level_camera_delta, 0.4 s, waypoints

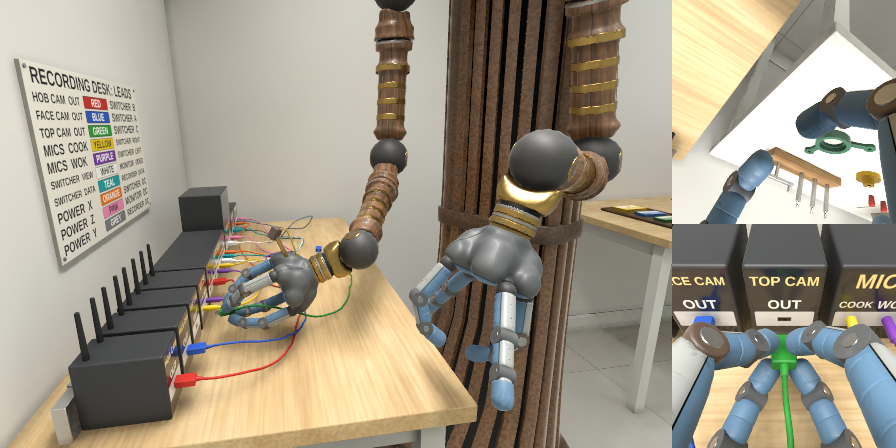R -218 365 748, -92 38 -13, 16 65 74, 19, tips 0 -19 179, 18 -2 179, 0 19 180, -19 0 180. L 153 312 489, -42 90 -14, 91 42 -3, 33, tips 0 26 163, 146 0 158, 0 -26 163, -142 0 161. Base. Camera 436, -1 25 97, 100 3 0

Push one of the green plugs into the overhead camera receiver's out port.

R480511497500500500486t500504498i496502498m500492497r507500497 L524494479492485494500i500500500m500500500r495500495 B500500500
